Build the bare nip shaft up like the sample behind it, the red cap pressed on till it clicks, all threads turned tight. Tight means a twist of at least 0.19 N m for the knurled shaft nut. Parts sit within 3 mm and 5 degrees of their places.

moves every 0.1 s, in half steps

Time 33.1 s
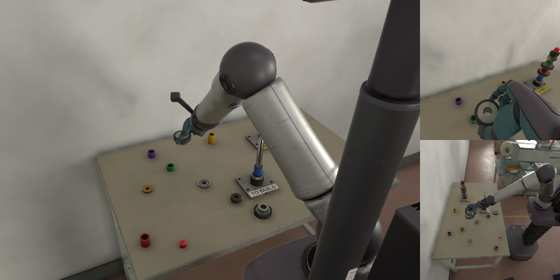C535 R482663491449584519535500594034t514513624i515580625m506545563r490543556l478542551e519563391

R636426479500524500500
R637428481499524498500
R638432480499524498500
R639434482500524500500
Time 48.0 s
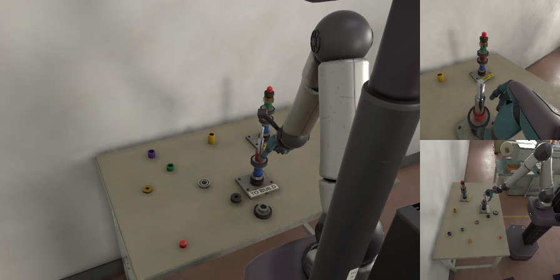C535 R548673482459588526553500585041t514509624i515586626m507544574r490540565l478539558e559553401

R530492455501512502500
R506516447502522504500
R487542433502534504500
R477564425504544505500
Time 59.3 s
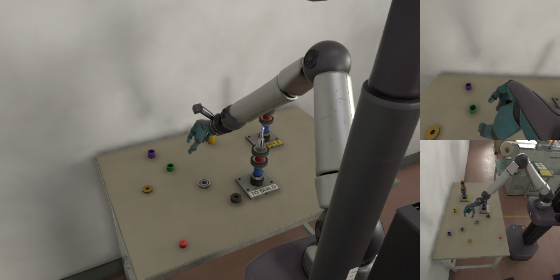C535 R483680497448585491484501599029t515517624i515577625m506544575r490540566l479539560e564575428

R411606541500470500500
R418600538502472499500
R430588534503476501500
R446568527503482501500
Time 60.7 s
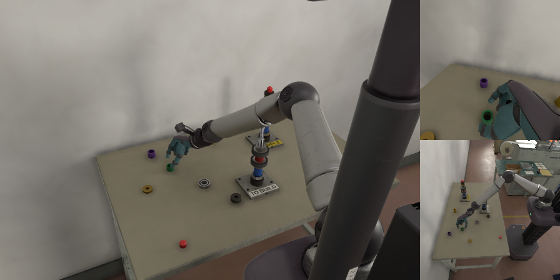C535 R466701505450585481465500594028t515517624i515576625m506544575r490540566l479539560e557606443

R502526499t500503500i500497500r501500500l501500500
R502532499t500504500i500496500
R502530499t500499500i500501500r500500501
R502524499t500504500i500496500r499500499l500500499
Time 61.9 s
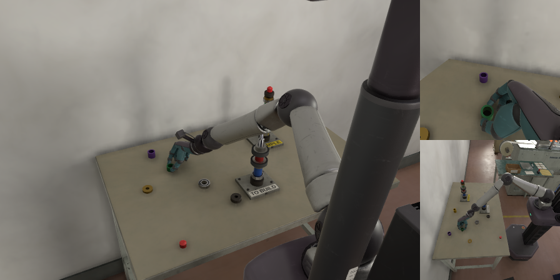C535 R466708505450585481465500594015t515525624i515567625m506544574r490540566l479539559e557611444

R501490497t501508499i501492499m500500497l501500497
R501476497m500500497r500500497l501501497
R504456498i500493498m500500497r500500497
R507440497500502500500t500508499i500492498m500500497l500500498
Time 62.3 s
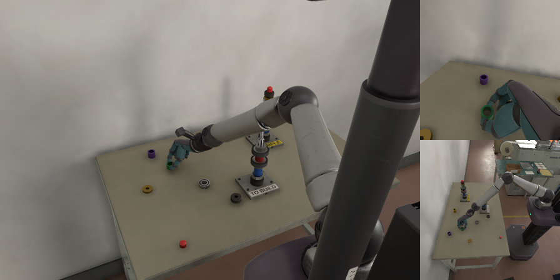C535 R466704505450585481465500594013t515527624i515566625m506544569r491540561l479540555e557609443

R521426493500508500500i501492498m500500497r500500497l500500498
R541418483500516500500
R563408475500524500500m500500497r499501497l500501498
R581400470500532500500
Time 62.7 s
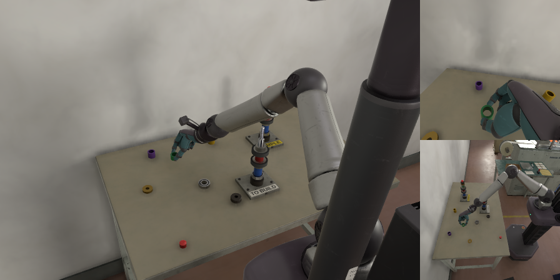C535 R471693504449585485472500596013t515527624i516566625m506544567r490540559l479540553e559595439

R591396467500536500500t501508498m500500497l500501498
R596394465499538498500
R601394465499538498500m500501498r500501499l500501499
R602396464499538498500
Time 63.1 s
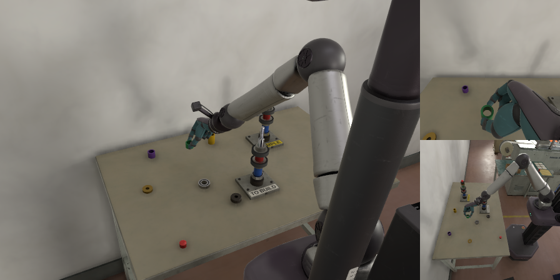C535 R485677499447585495491500600013t515527624i516566625m506544564r490541557l478541551e560573426

R605400465500538500500
R609404465500538500500r500502499
R614410465500538500500
R617416468500538500500
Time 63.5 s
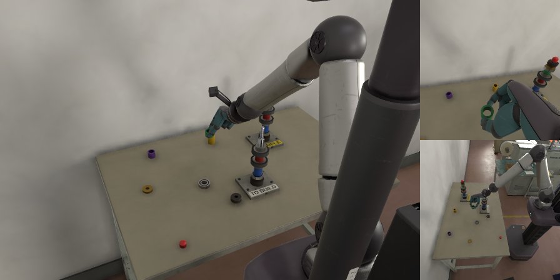C535 R505660493448585508515500599013t515527624i516566625m506545563r490543556l478542551e560557408

R622422468500538500500
R627430470500540500500
R629440469498538501500
R631450469498538501500
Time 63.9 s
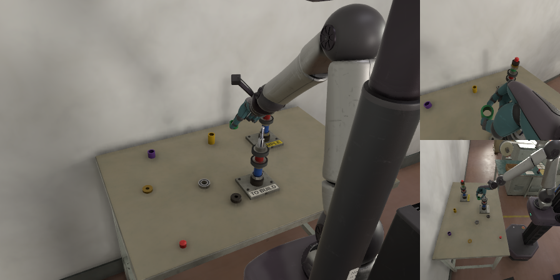C535 R524649489450585519536500593013t515527624i516566625m506545563r490543556l478542551e559548391

R623462470500534500500
R608474472500530500500
R585486479499524498500
R561494485499516498500
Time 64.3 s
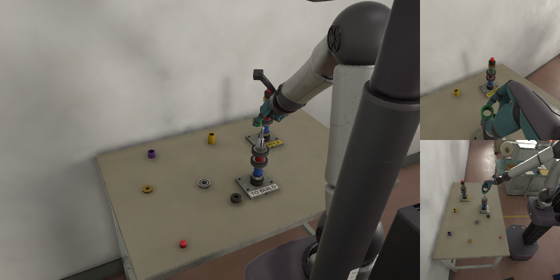C535 R541645485454585527550500586013t515527624i516566625m506545563r490543556l478542551e559544381

R538498491500510500500t502508498
hold
R510500498500502500500
hold
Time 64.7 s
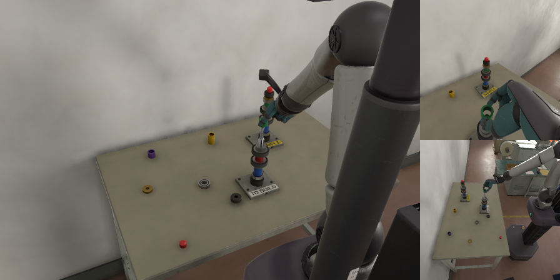C535 R544645485455585528553500585013t516527624i516566625m506545563r490543556l478542551e559544379

hold
hold
R503514497
R503532497
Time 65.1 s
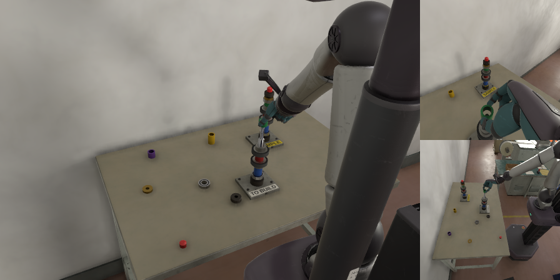C535 R544645485455585528553500585013t516527624i516566625m506545563r490543556l478542551e559544380

R503558497
R504574498
R502580499
R501576497
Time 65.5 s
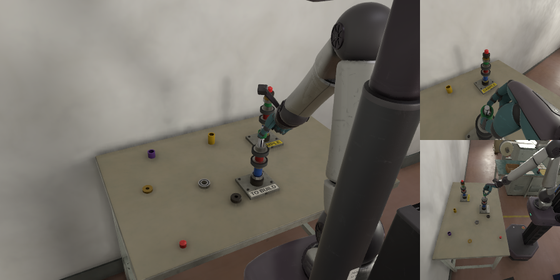C535 R545656485455585528553500585013t516527624i516566625m506545563r490543556l478542551e563546388

R501560497
R501544497t500506499i500494499
Rt500502500i500498500
Rt500499500i500501500
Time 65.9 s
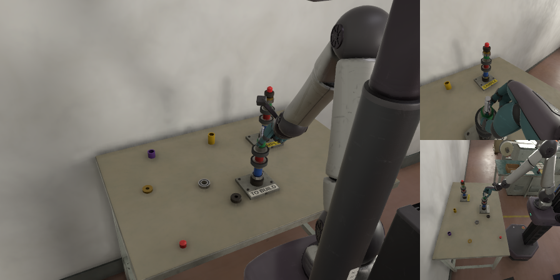C535 R545664484455585528553500585014t515526624i515567626m506545563r490543556l478542551e565549396

Rt500497500i500503500
Rt500495500i500505500
Rt500492500i500508500m500499505r500498504l500498504
Rm500498507r500499504l500499503
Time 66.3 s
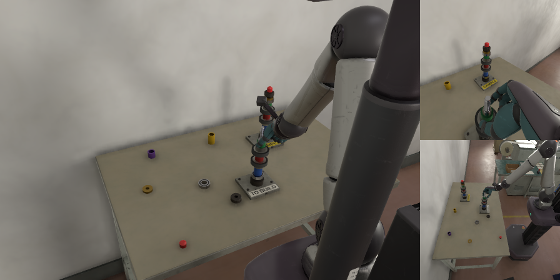C535 R545664484455585528553500585024t515520624i515574626m506544566r490542558l478540553e565550396

Rm500498507r500498507l501498506
Rm500500506
Rt500499500i500502500r500499503l501499502
Rt500493501i500509501l500500501
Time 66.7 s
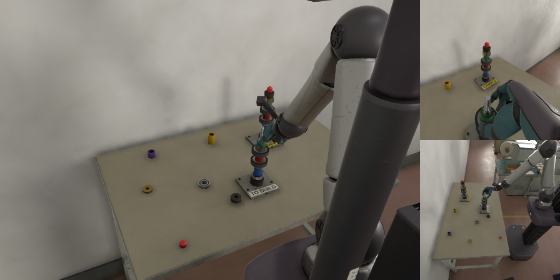C535 R545664484455585528553500585028t515517624i515577626m506543573r490540564l479539557e565550396

Rt500482501i500519501r500500501
Rt500475499i500524498m500500501r500500502l500500501
Rt500478498i500519497r500500502l500500502
hold
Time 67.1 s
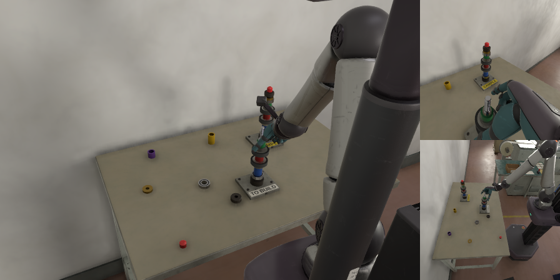C535 R545664484455585528553500585065t515493624i515602625m506543574r490540565l478539559e565550396

hold
hold
hold
R514492492
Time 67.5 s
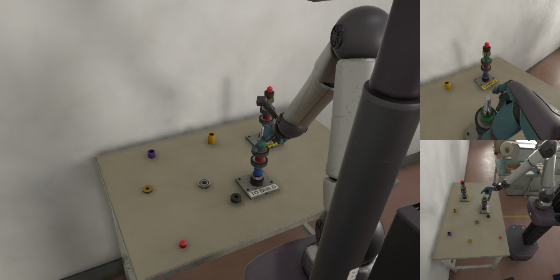C535 R545664484455585528553500585071t515488623i515606624m506543574r490540566l478539560e565550396

R526484484
R544474471
R551468468t500510502i500495502
R538466474t500516500i500489501
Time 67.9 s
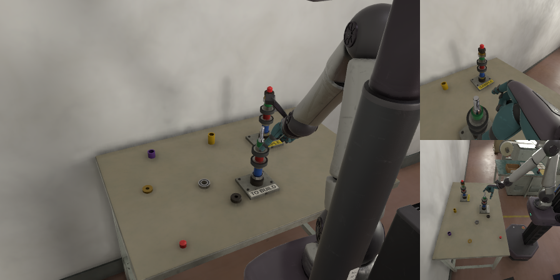C535 R551661481455585528553500585064t515493624i515602625m506543574r490540566l478539560e569548391

R512464488500496500500t500515497i500489501
R474454505500492500500t500511493i500488496
R443442520500486500500t500511486i500488488
R412436529499482498500t500508491i500489490
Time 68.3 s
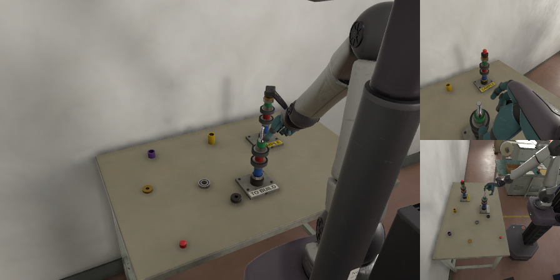C535 R547653481454585526549500587036t515512614i515583617m506543574r490540566l478539560e569545385

R392440532499478498500t500504500i501495498m500500499r500500499l501500499
R378464532499476498500t500501497i500498495m500500501r500500501l501500500
R374496527500476500500t500503496i500500499m500501500r499500500
R381538519500478500500t500505494i500497498m500500498r500500498l500500498
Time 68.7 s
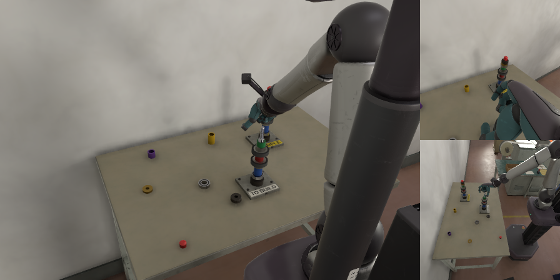C535 R528649486452586519537500593031t516516610i515580614m506544574r490540566l479539559e560546386

R393572512500478500500t500499498i500500496m499500500r500500501l500500501
R409600504499478498500t500498502i500499499m500500501r500500501l500500501
R422614498502478499500t500497500i500501497l500500501
R433622493502478499500
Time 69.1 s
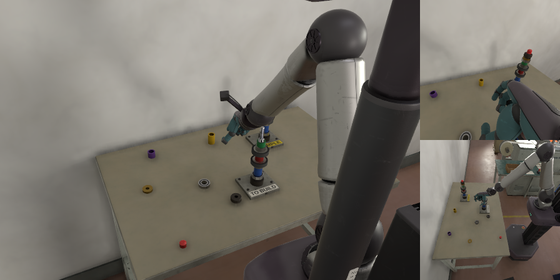C535 R513664487451586513526500597032t516515609i515579611m506544574r490540566l479539560e556552399

R440626490500480500500
R445628490500480500500
R447630489500480500500
R450628488500480500500
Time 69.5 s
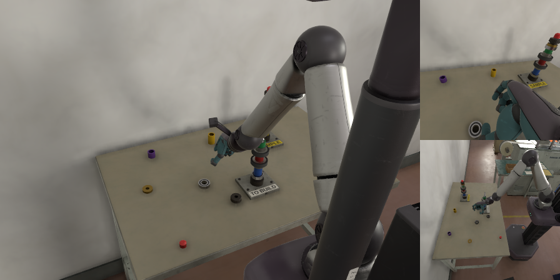C535 R504685486450587507515500599032t516514609i516579610m506544574r490540566l479539560e555564417

R456622490500480500500
R464608488500484500500
R471590489500486500500
R479564492500490500500
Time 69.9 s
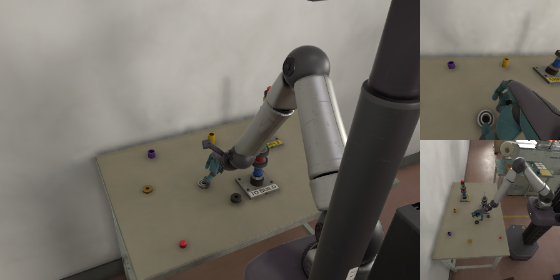C535 R498700484450587503506500600032t516514609i516579610m506544574r490540566l479539560e554578429

R486544493
R494522496500496500500
R498510496
hold
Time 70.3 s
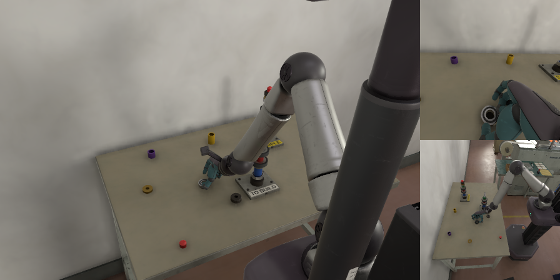C535 R496706484450587501503500600032t516514609i516579610m506544574r490540566l479539560e553583432

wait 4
R500498500
hold
hold
hold
R502512499
R502526499
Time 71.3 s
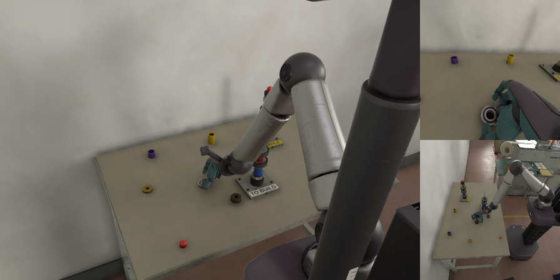C535 R496706484450587501503500600032t516514609i516579610m506544574r490540566l479539560e553584433

R502536499
R502534499t501505498i501495498
R501524497t502512498i502489498
R502512499i501489498
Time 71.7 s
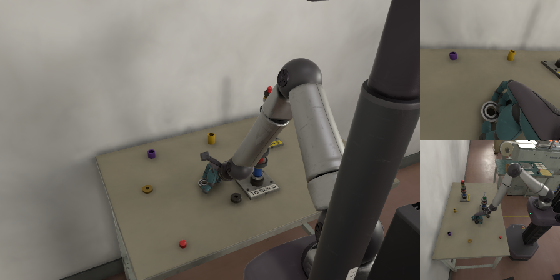C535 R496712484450587501503500600025t516519607i517574608m506544574r490540566l479539560e553588435

Rt500502499i500498499
R502502499i500498499m500500499r500500499
Rt500503498i501495498m500500497r500500497l501500498
Rt500507498i501492497m500500497
Ri501493498m500500497r500500497l501500497
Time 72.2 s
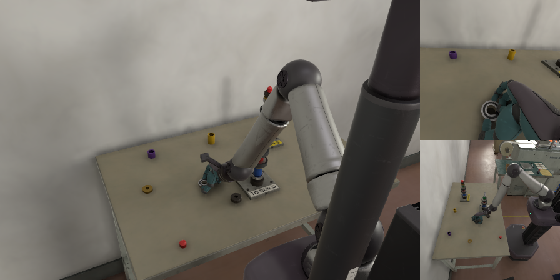C535 R496713484450587501503500600022t517521606i517572607m506544572r490540564l479539558e553589435

Rt500508498i501491498m500500497r500500497
R501490497m500500497r500500497l501500497
R501476497m500500497r500500497
R502450499m500500497r500500497l500500498
